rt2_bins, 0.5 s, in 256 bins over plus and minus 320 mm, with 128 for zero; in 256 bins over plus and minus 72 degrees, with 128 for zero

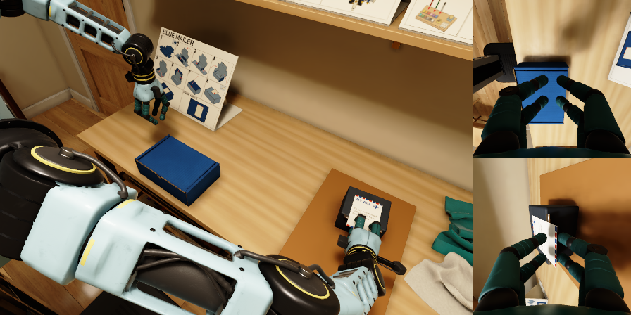R 545 -552 94, 86 11 -50, -49 -6 -87, 15, tips 18 -15 131, 19 16 131, -19 16 131, -19 -18 131. L 484 133 184, 0 0 -100, 100 -3 0, 12, tips 19 14 131, 19 -14 131, -19 -14 131, -19 14 131. Base. Camera 50 -493 743, 57 40 -72, 58 -81 2

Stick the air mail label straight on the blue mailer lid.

0 128 128 128 128 128 128 254 128 131 128 128 125 128 128 125 128 128 130 128 128 128 128 128 128 128 228 128 128 128 128 128 128 128 128 128 128 128 128 128 128 128
